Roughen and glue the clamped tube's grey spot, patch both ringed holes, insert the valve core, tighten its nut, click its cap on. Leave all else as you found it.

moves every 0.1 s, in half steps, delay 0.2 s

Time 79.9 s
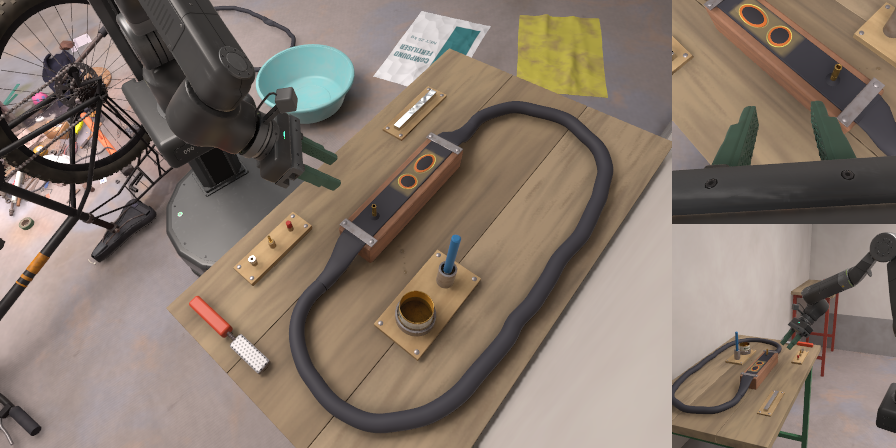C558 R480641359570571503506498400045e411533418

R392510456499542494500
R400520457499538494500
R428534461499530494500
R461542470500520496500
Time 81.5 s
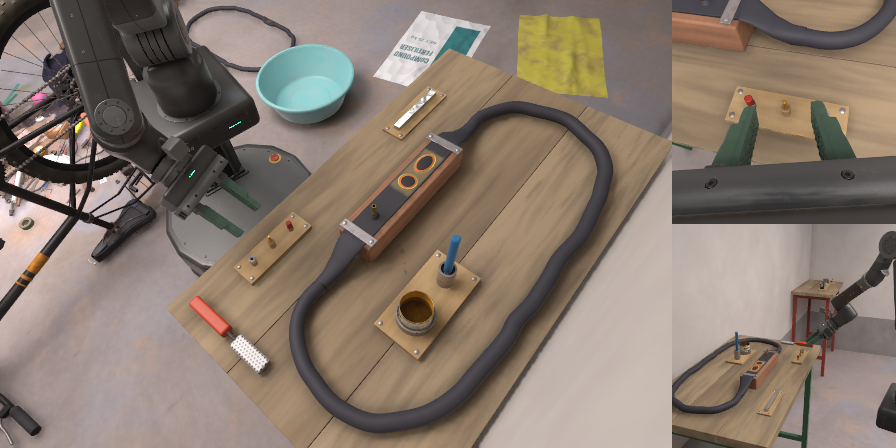C558 R446649343569565468457500410045e398532414

R530540488
R531540485
R525528488
R519518493
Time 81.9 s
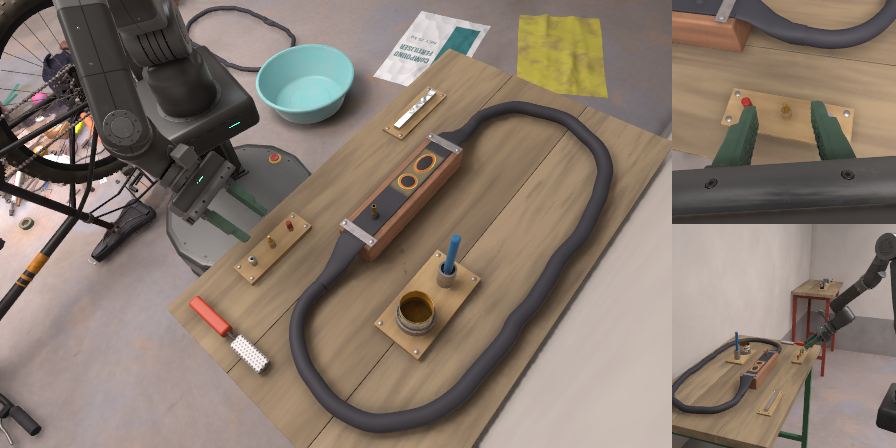C558 R450653342569564467457500410045e400535410

R514512498
R508506498
hold
hold
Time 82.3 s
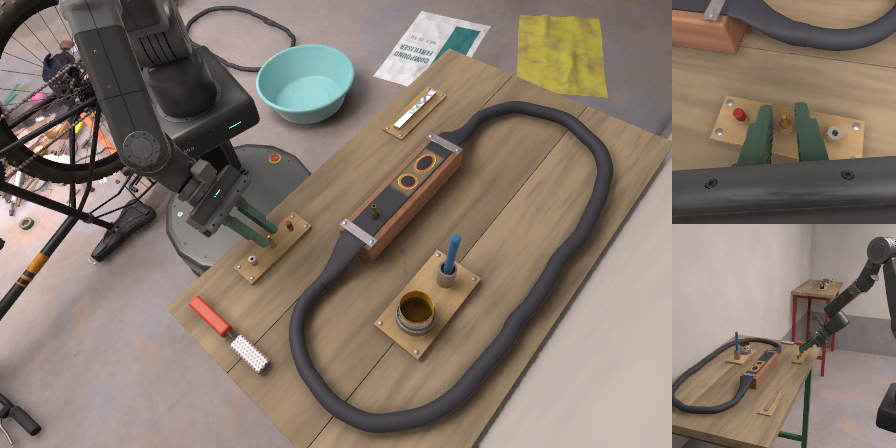C558 R454658340569564467457500410018e403538404

hold
hold
hold
R498496501
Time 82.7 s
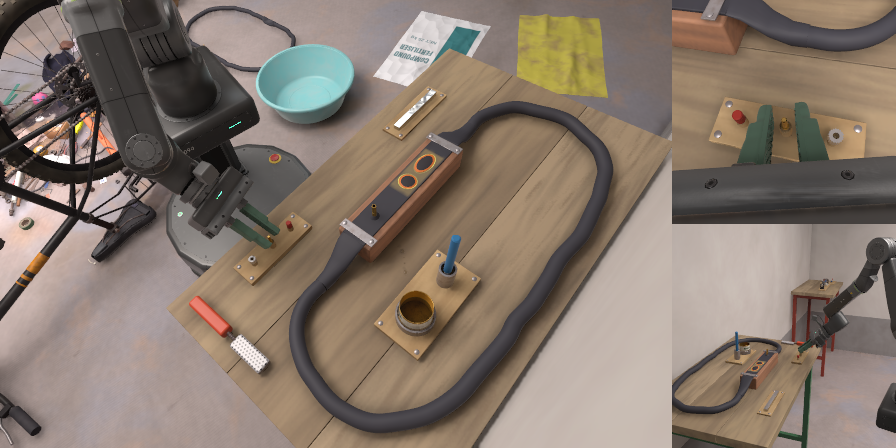C558 R454659339569564467457500410018e403538404

hold
R499498503
hold
hold
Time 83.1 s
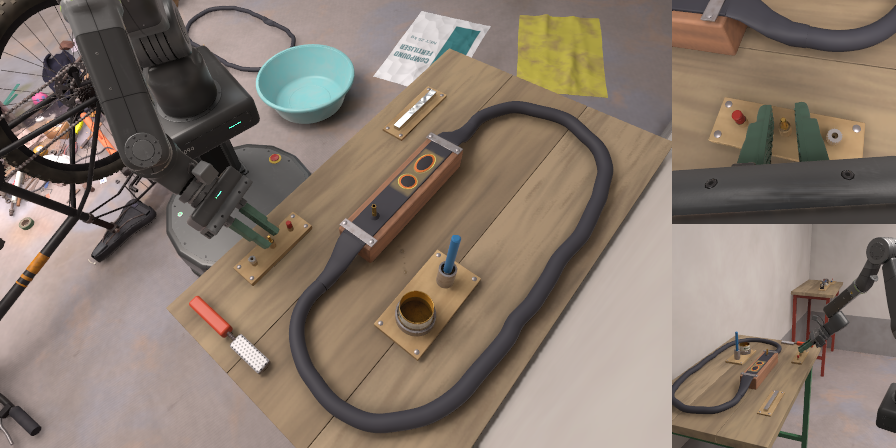C558 R454658339569564467457500410018e403538404

R498498501500500500482
hold
hold
hold
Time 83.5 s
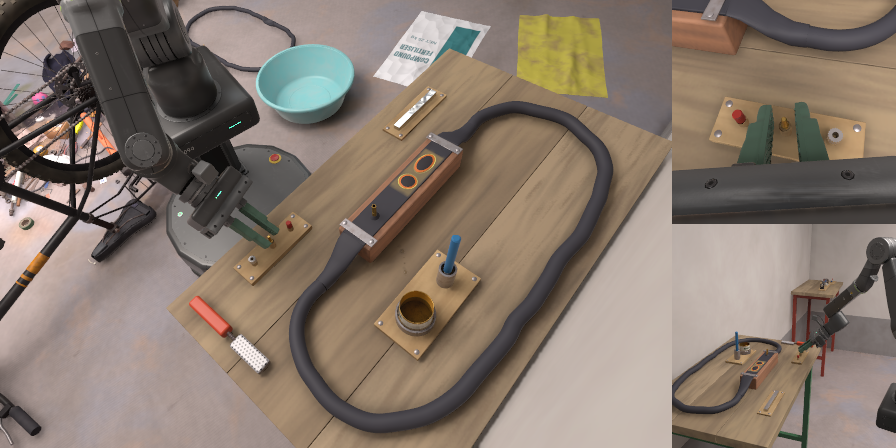C558 R454658339569564467457500410018e403538404

hold
hold
R501496502
R501480502
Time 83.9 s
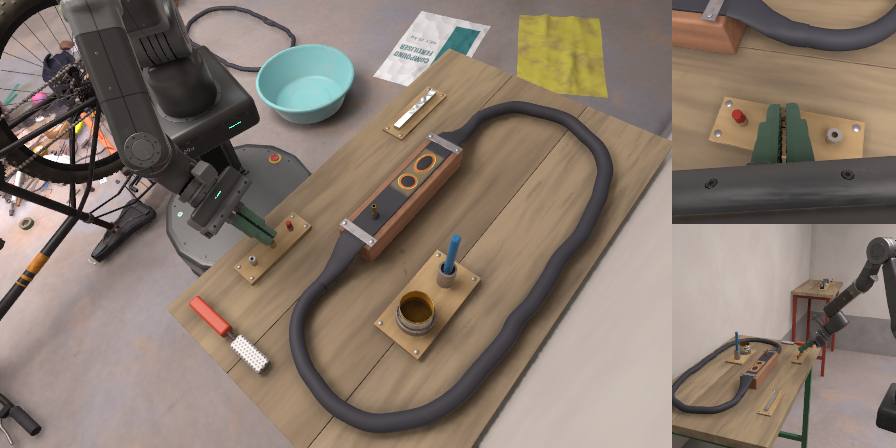C558 R454658339569564467457500410004e403538404

R502460504
R510440506
R523430511
R549430523
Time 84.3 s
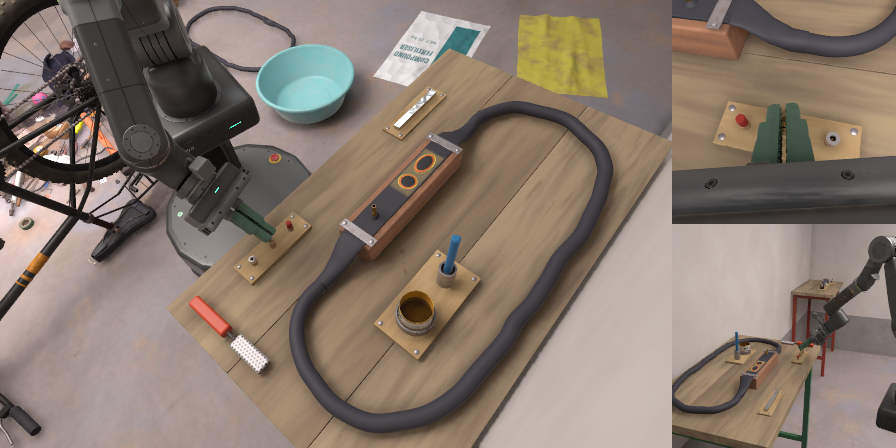C558 R454654339569564467457500410004e402536408

R574436533
R592450538
R600466537
R599482530
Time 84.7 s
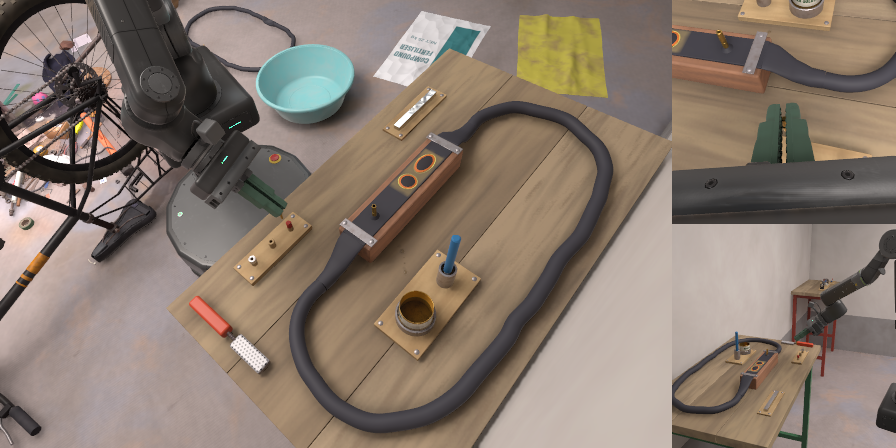C558 R464640344569564467457500410004e404530421

R590494521
R567506510
R543512502
R520508499
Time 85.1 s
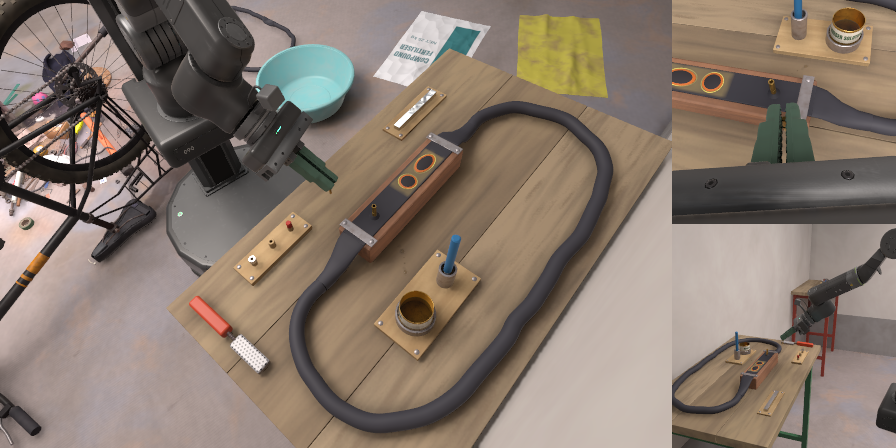C558 R485636350569564467457500410004e411530426

hold
R498498501
hold
hold
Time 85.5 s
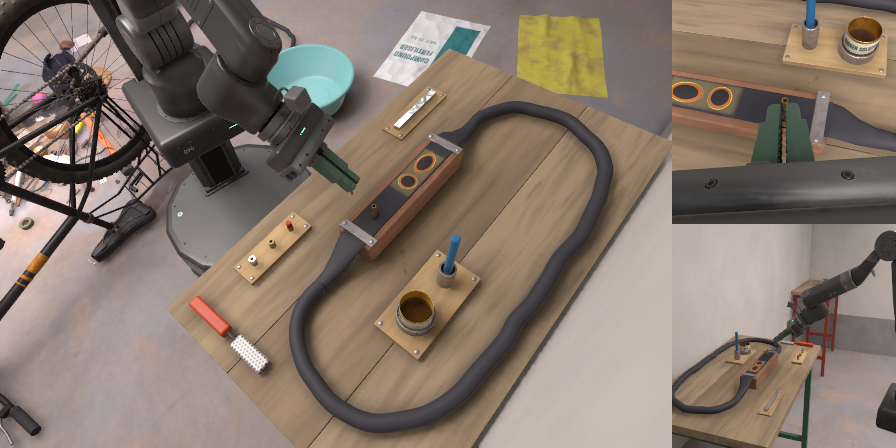C558 R491637350569564467457500410004e414532424

hold
R516498492
R534498484
R541502483
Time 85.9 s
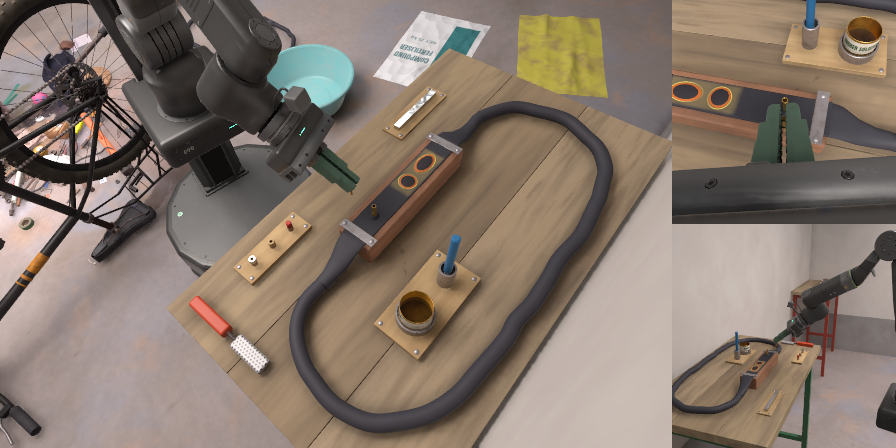C558 R491637350569564467457500410004e415532424

R533502486
R518506491
R507508497
hold
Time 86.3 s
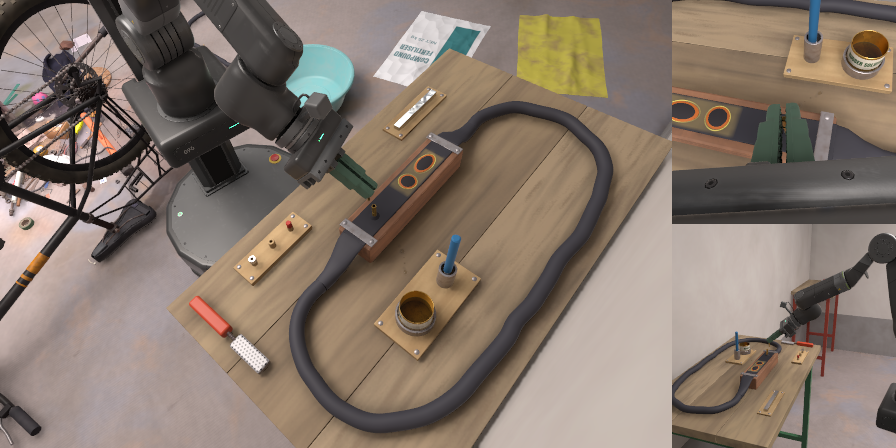C558 R499638346569564467457500410004e420534421

hold
R498500501
hold
hold
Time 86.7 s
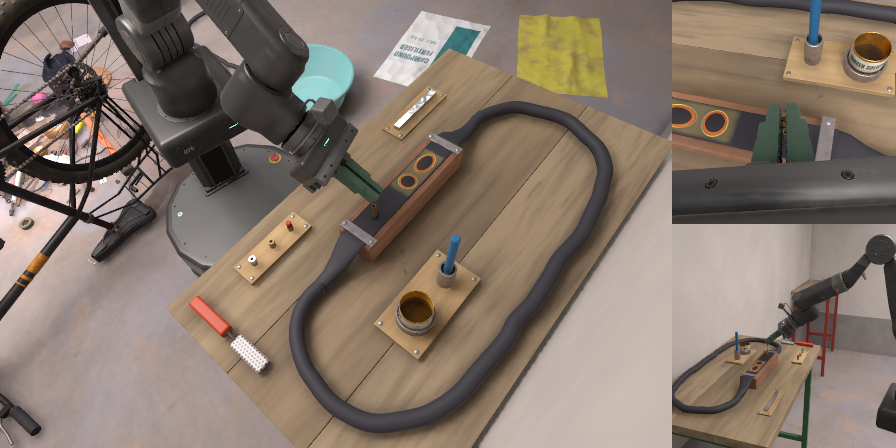C558 R500639345569564467457500410004e421535420

hold
hold
R499500503
R499506503
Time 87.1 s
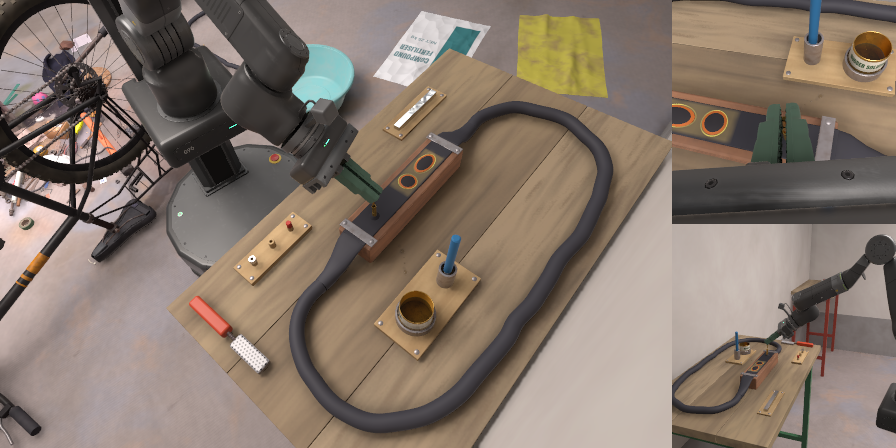C558 R500639345569564467457500410004e421535420

R499510503
R498510501
R496508502
R496510502
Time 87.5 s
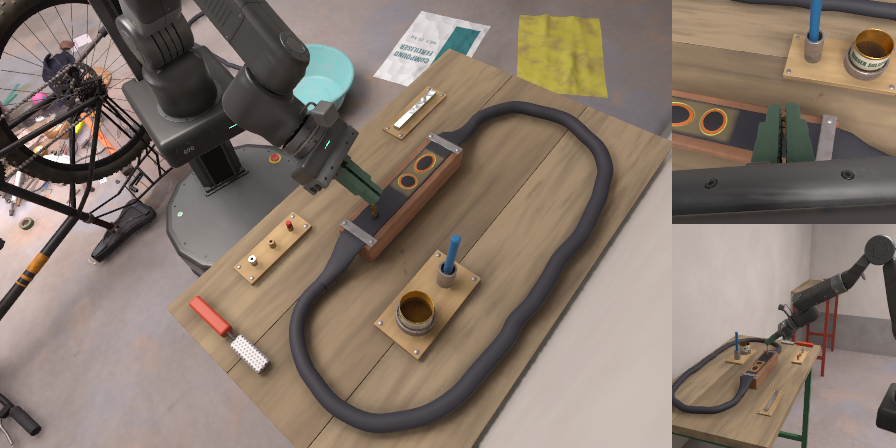C558 R500641346569564467457500410004e421536419

R499510503
R499512503
R498508501
hold
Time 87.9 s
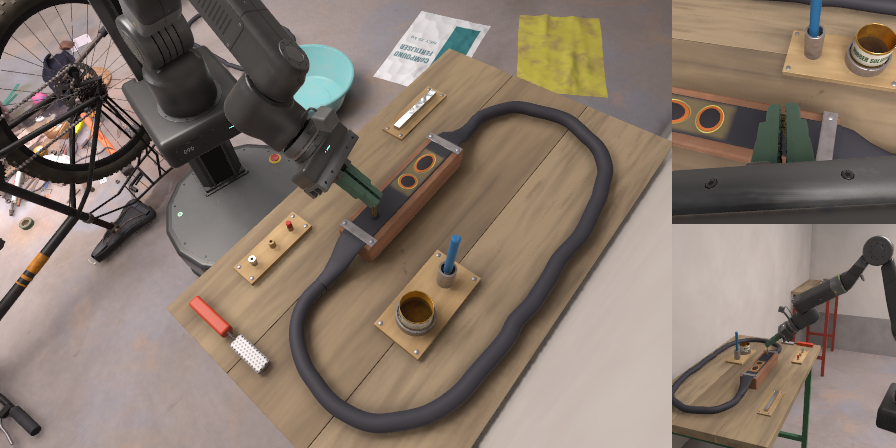C558 R500643346569564467457500410004e422536418

hold
R498498501
hold
hold
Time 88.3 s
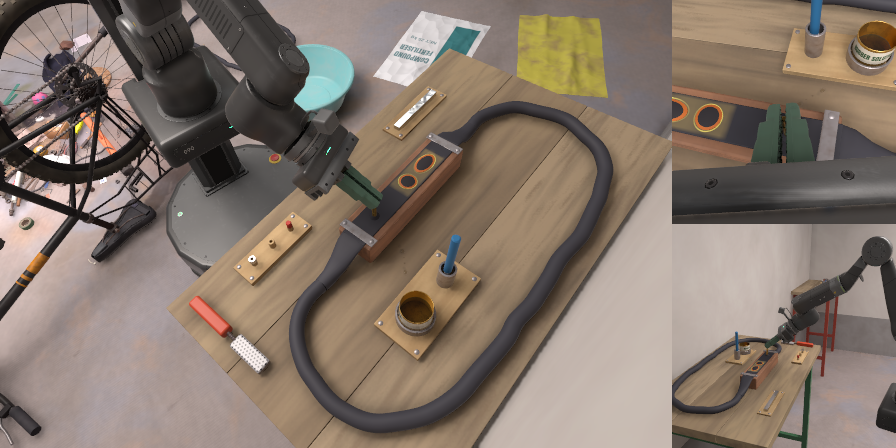C558 R500644346569564467457500410004e422537417

hold
R498498501499500498521
hold
R499498503500500500500
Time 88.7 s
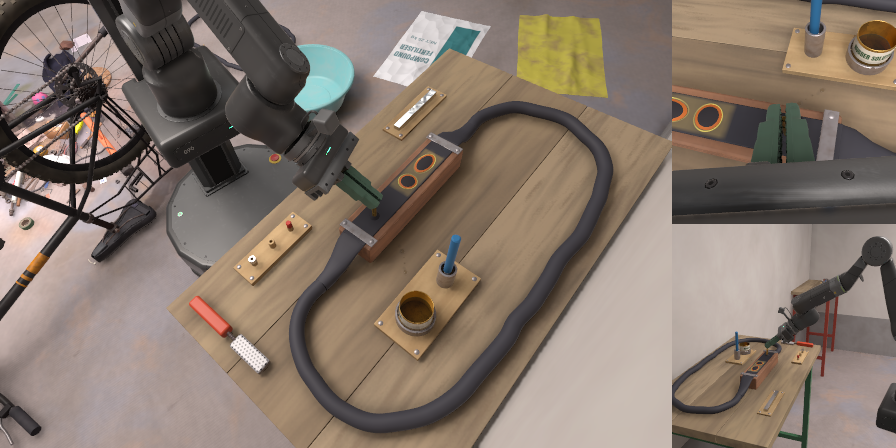C558 R500644346569564467457500410004e422537417

hold
hold
hold
R498498501
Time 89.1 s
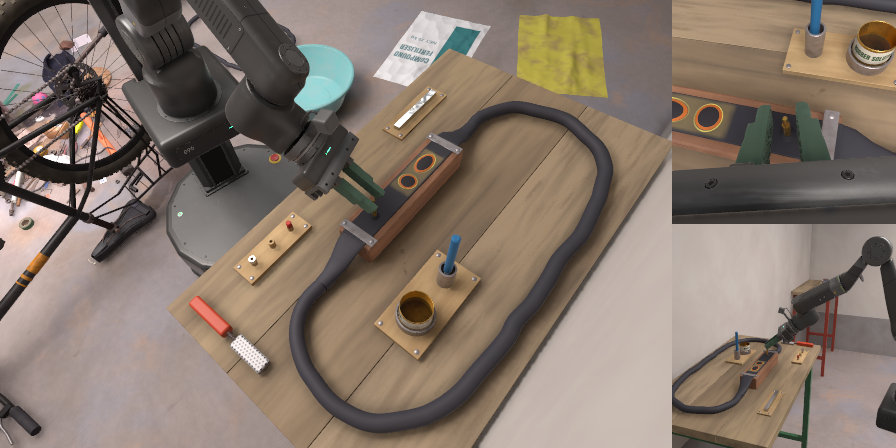C558 R500644346569564467457500410025e422537417

R498484501
R496468500501498502500
R476458496494478512500
R451456490484452523500
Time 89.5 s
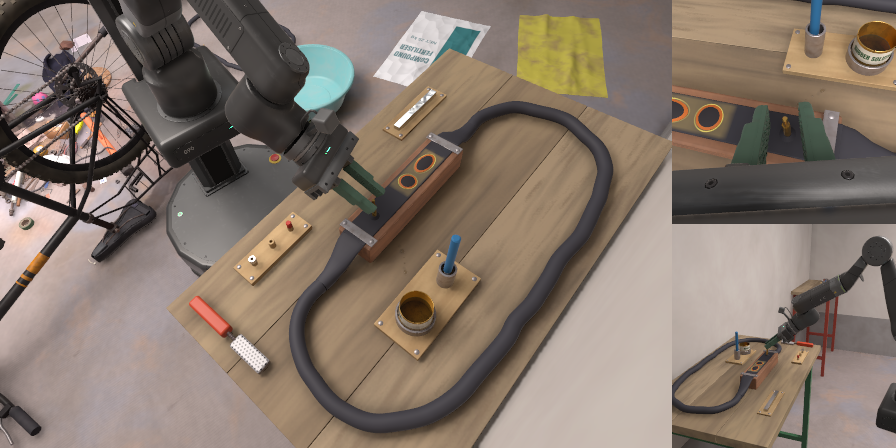C558 R500643346569564467457500410025e422536418

R430472487481434529500
R422494484479426535500
R422510484477424535500
R422514486477422535500
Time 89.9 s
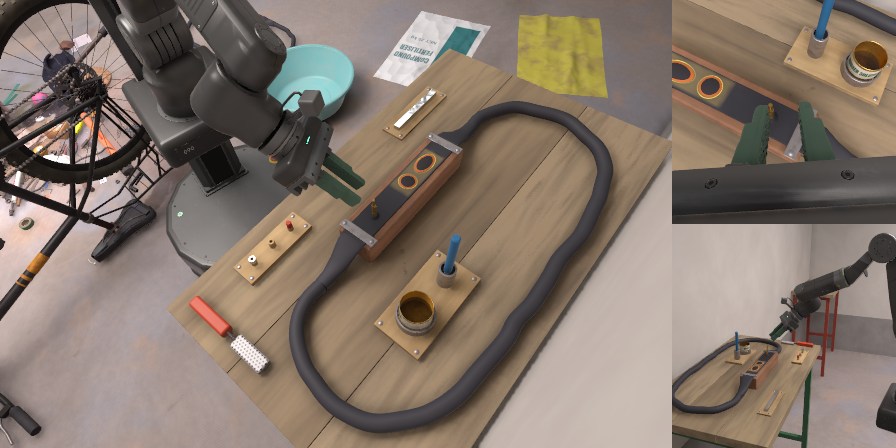C558 R491635344567572482487488402025e416534419

R425518487478422537500
R426518484478424537500
R425522483477424535500
R422522482477424535500
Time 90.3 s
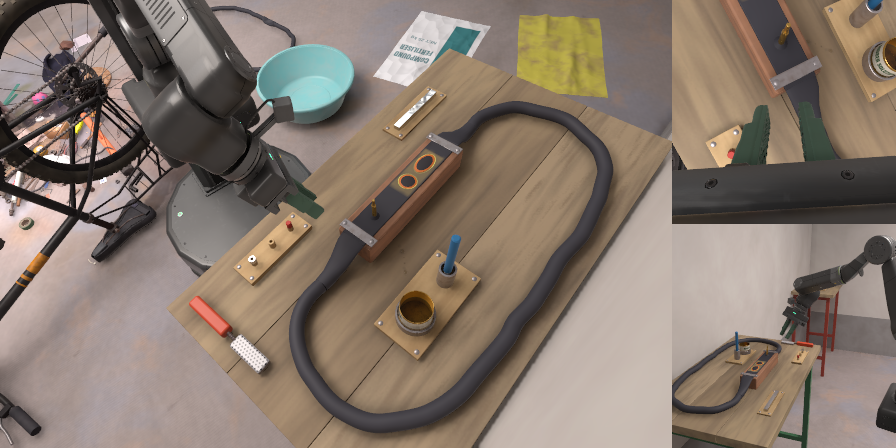C558 R474638340550587503546476415025e415537412

R422528480478424537500
R420532476478424537500
R428540479480432532500
R442546481482444527500
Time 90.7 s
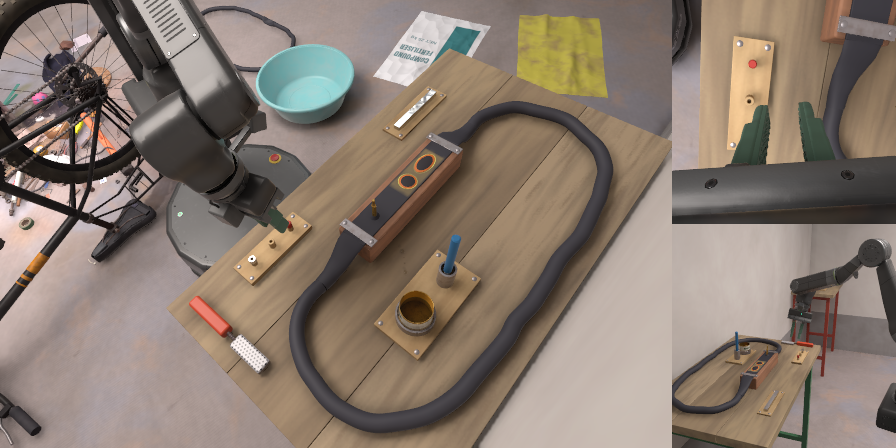C558 R457643336521597508589484458025e417540407

R466534490488464517500
R488514497
hold
hold
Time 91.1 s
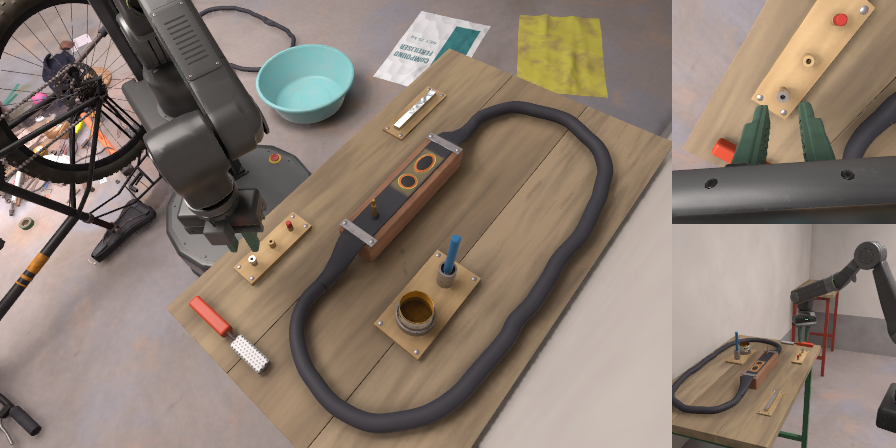C558 R445651332500600501600500499025e419542405

hold
hold
R501522502498500501500
R501542502
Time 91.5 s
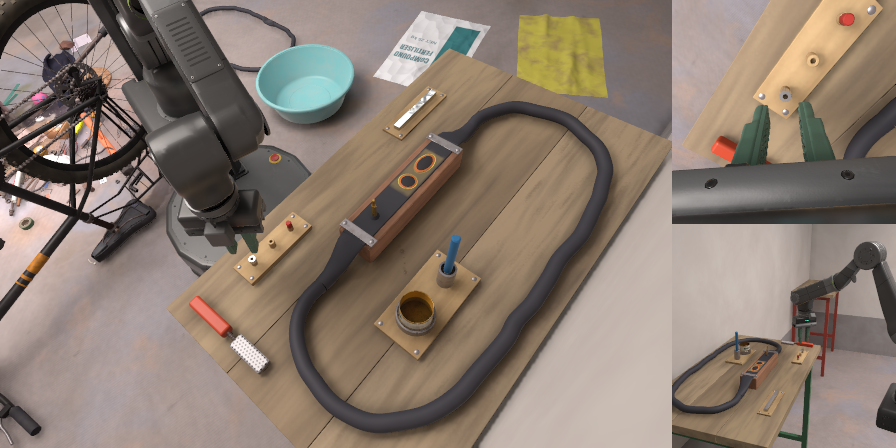C558 R445651332500600501600500499025e419542405

R501546502
R501534502
R501524502
R500516500
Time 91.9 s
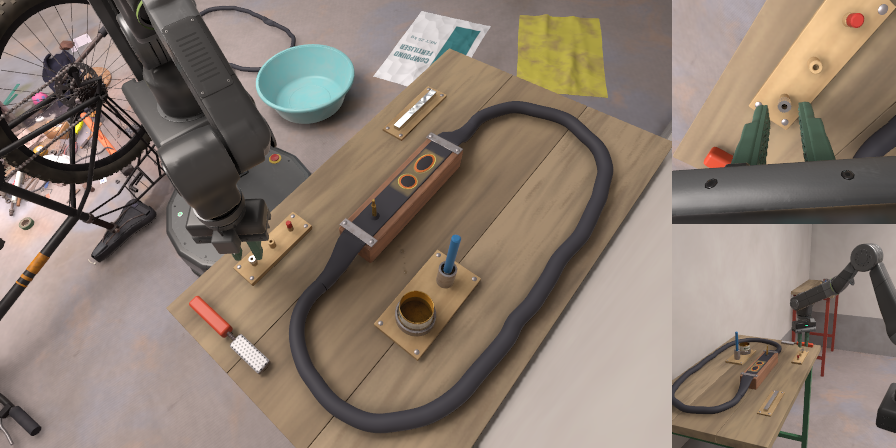C558 R445658332499600500600501499025e421544402

R498508501
hold
hold
hold
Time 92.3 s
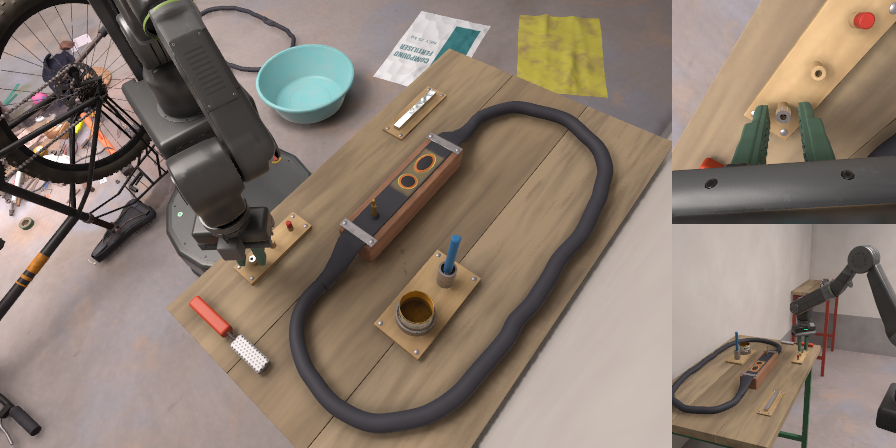C558 R445663332499600500600501499025e422546400

R499498503499500498475
hold
R499498503500500500500
hold
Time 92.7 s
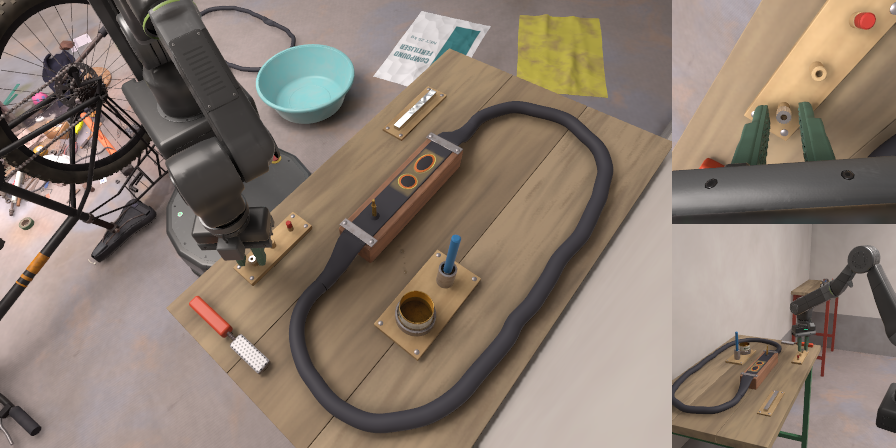C558 R445663332500600500600500500025e422545400

R500500500
hold
R498492501
R499478503
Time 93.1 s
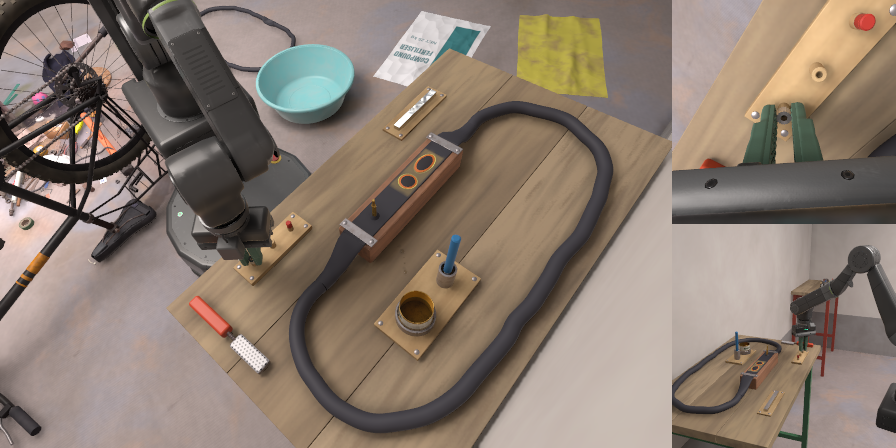C558 R445663332500600500600500500012e422545400

R504460505500476500500
R513450505500434500500
R526448508500404500500
R536452511500394500500
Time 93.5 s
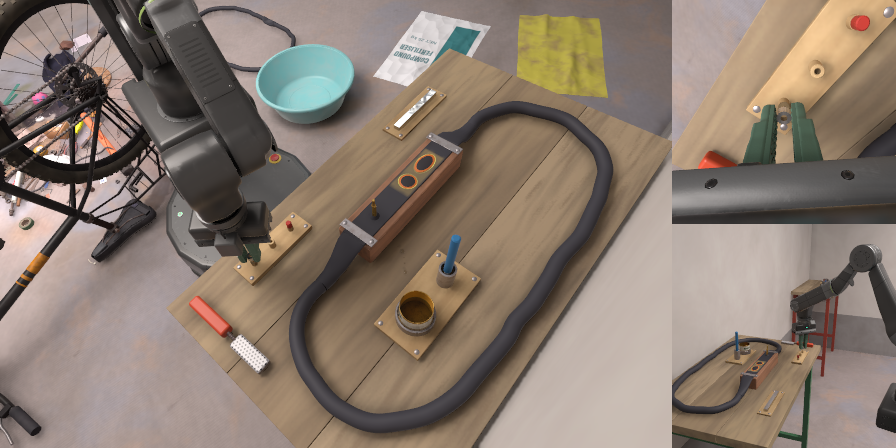C558 R445658332500600500600500506012e421544402

R542458513500392500500
R546462513500392500500
R550466516500392500500
R552468517500394500500
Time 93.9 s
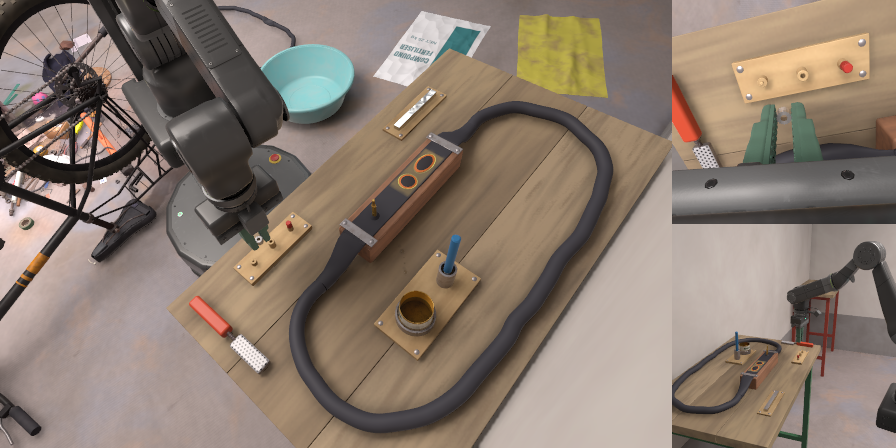C558 R453648334500600500569500573012e421541407

R555472518500394500500
R557476517500392500500
R557478517500392500500
R557478517500392500500
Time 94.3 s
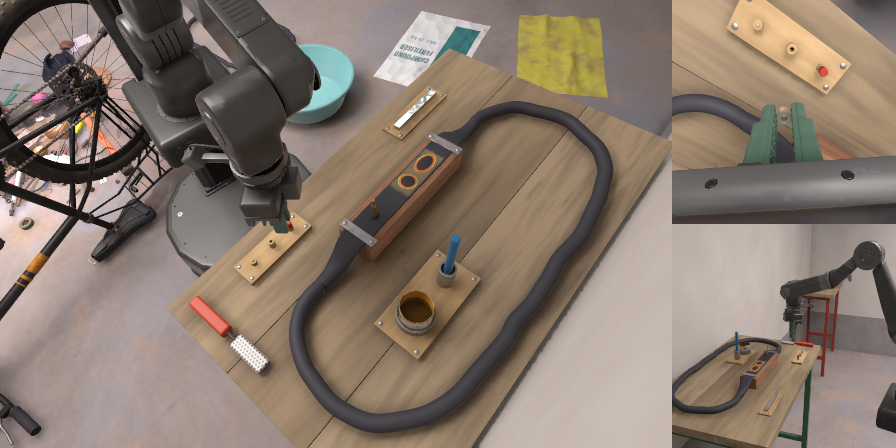C558 R464642337500600500496500600012e425541410

R557480517500392500500
R557482517500392500500
R560486518502394499500
R560488518502394499500
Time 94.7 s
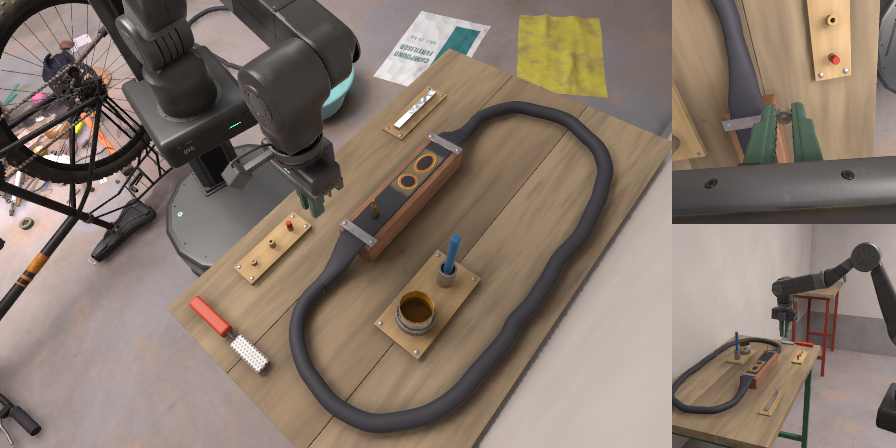C558 R477637340499600500425500566012e430542412

R557492517500396500500
R554496516499398498500
R546502513499408498500
R536512511500424500500
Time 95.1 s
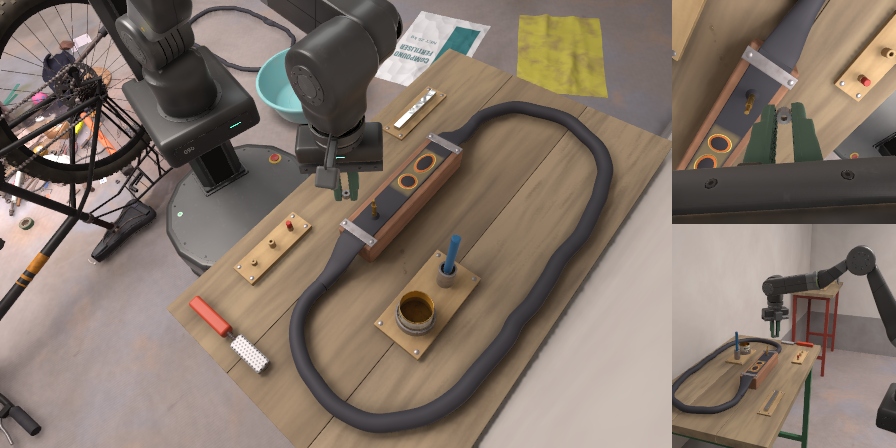C558 R490635344499600500400499494012e436545413

R522512509500448500500
R509506505502476499500
hold
hold
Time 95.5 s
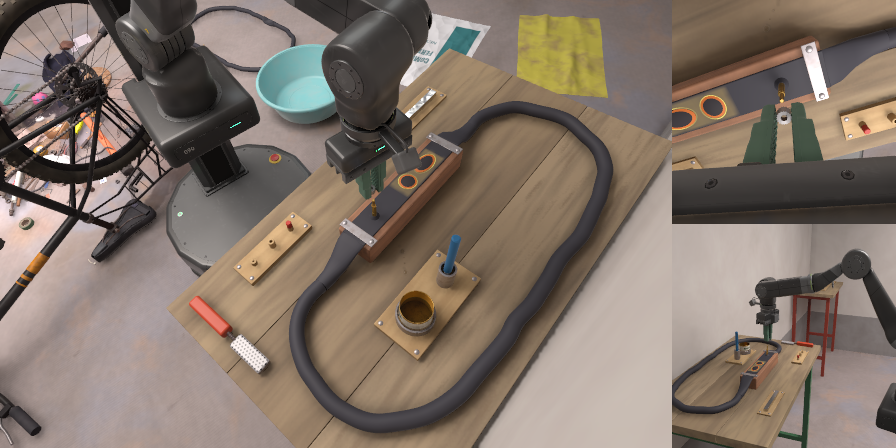C558 R498637346499600499419499441012e441548413

hold
hold
R498508501
R497518499
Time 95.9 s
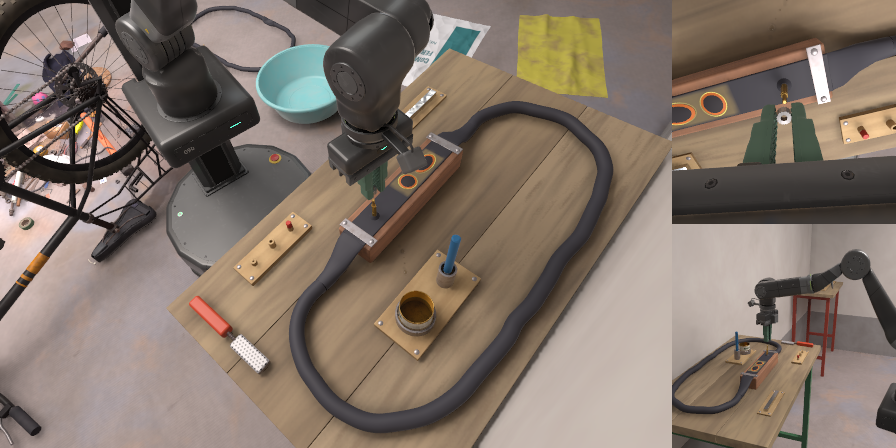C558 R498637346500600500420500439012e441548413

R499522498
R500520500
R498520501497498499500
R496520502
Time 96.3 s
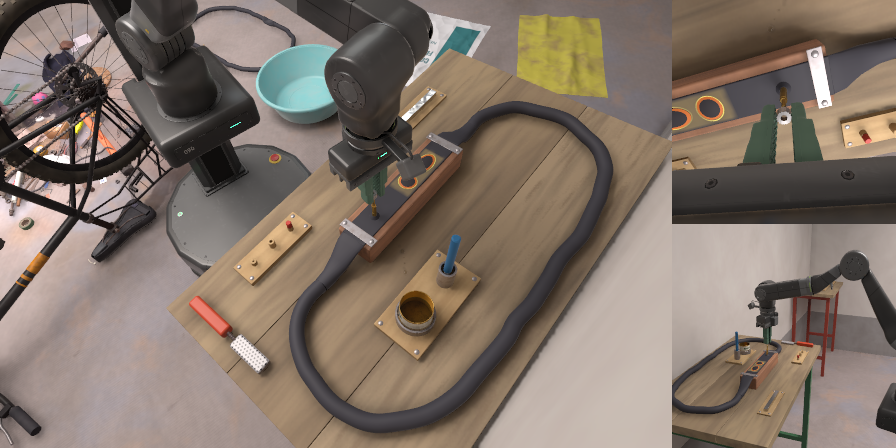C558 R498640346500600500420500440012e442549412

R498518501500500500500
R498516501
R498514501
R498510501499506498500
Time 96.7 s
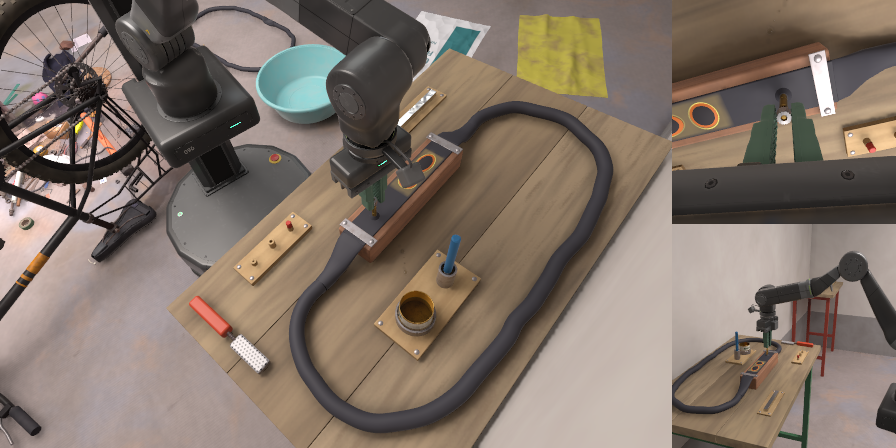C558 R498645346500600500421499439012e443550411

R498506501499534498500
R498500501500564500500
R498500501500590500500
R498500501500608500500
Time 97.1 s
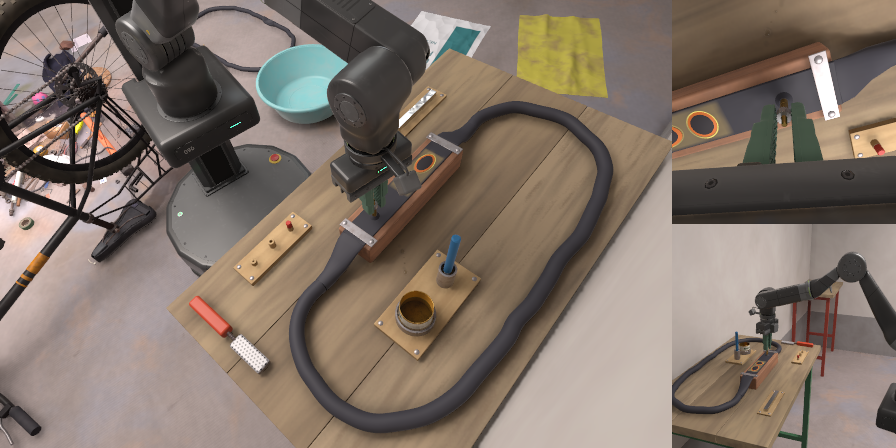C558 R498647346500600499415500448012e443551411

R498500501500614500500
R498500501500614500500
R498500501500614500500
R498500501500614500500
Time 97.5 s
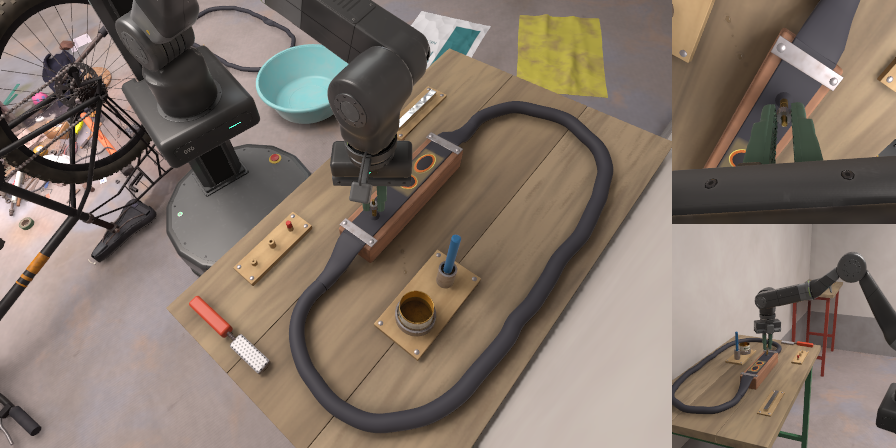C558 R498647346500600500402500519012e444551411

R498500501499614498500
R498500501499616498500
R498500501500616500500
R498500501500614500500
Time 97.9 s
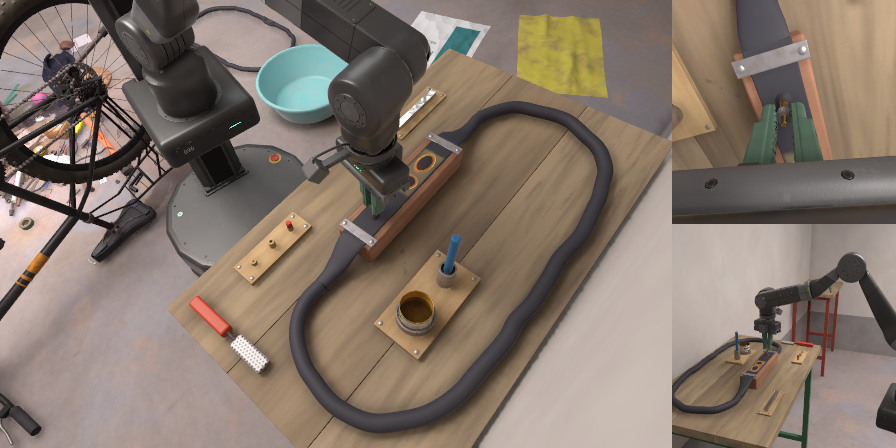C558 R498647346500600500449500586012e443551411

R498500501500614500500
R498500501500614500500
R498500501499614498500
R498500501499614498500
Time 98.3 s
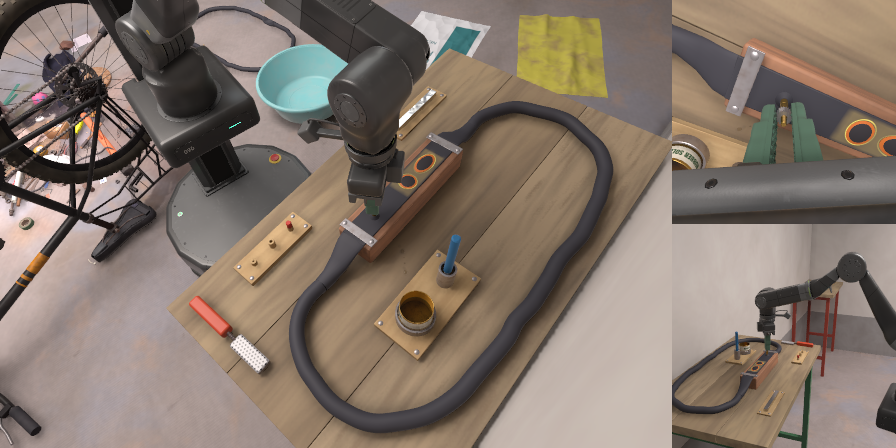C558 R498647346500600500532500595012e444551411

R498500501500616500500
R498500501500616500500
R498500501500614500500
R498500501499614498500
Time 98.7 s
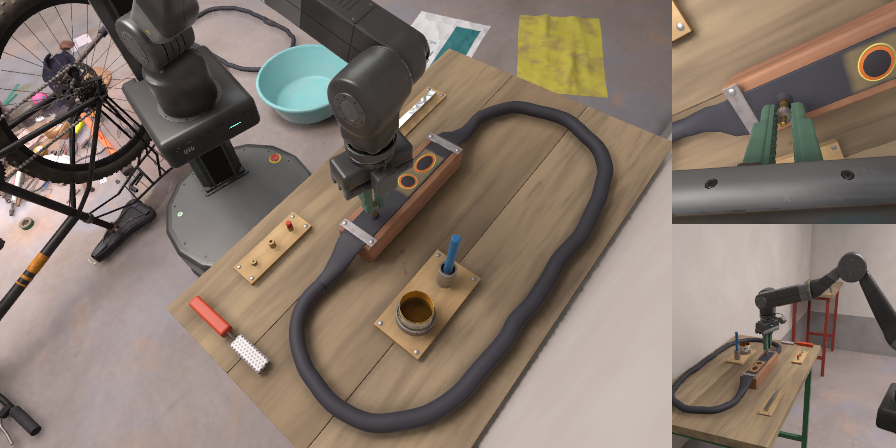C558 R498647346500600499592500539012e443551411

R498500501499614498500
R498500501499614498500
R498500501500614500500
R498500501500616500500
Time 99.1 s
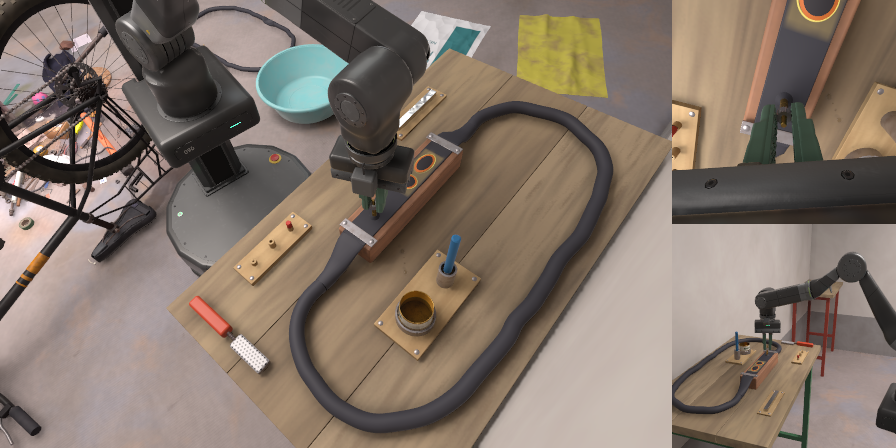C558 R498647346500600499590500456012e444551411

R498500501499616498500
R498500501499614498500
R498500501500614500500
R498500501500606500500
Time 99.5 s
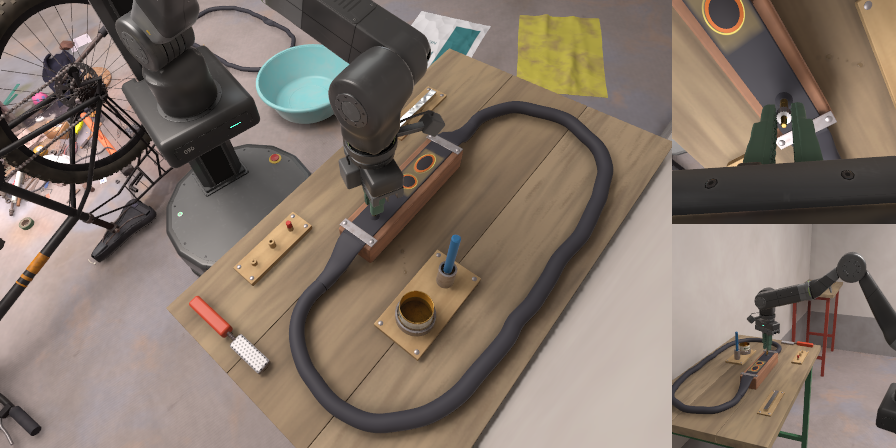C558 R499647346500600500526500403012e444551411

R498500501500568500500
hold
hold
hold
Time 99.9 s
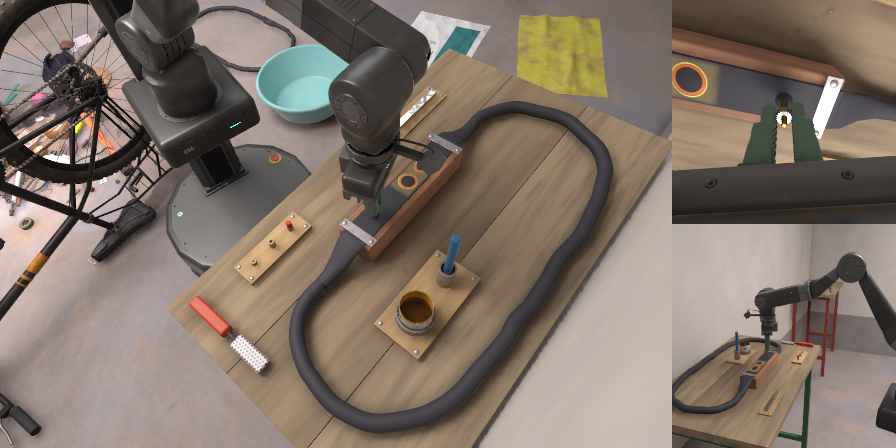C558 R499647346500600500457500410012e444551411

R498500501500500500510
R498500501500500500507
hold
R498498501
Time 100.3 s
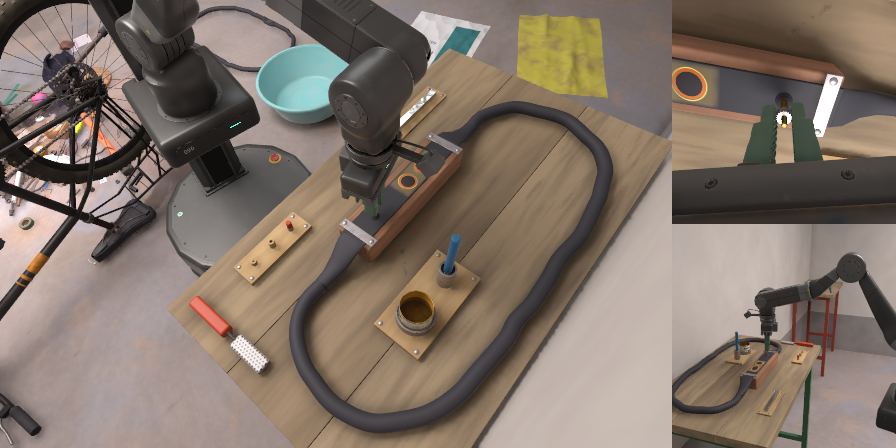C558 R499647346500600500456500410012e444551411

R498496501499482498500
R498496501499450498500
R496498502500420500500
R498498501500400500500
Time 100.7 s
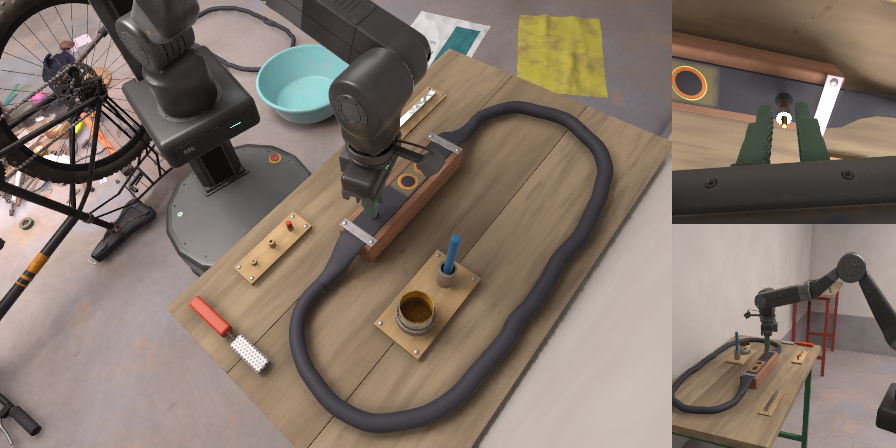C558 R499648346500600500460500408019e444551411

R498498501500388500500
R498498501500384500500
R498498501500384500500
R498500501500386500500
